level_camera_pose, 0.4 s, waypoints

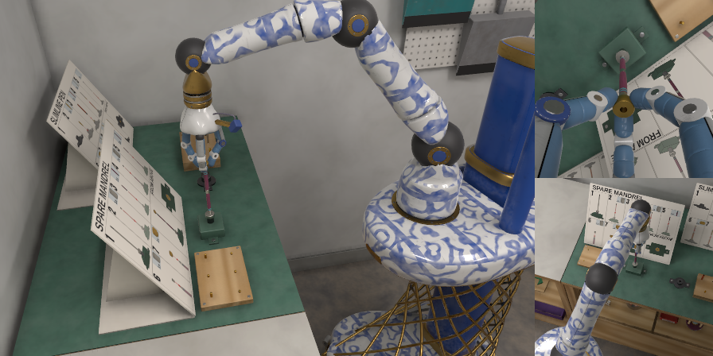R -155 598 948, -1 100 -1, -84 -1 -55, 13, tips 0 -15 146, 12 8 146, -12 7 146. Camera 797, -1 56 83, 100 2 0
R461650487499600499416499445013t500500500i500500500m500500500

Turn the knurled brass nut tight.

R461649487500600499400500499000t500518491i480487486m520488487
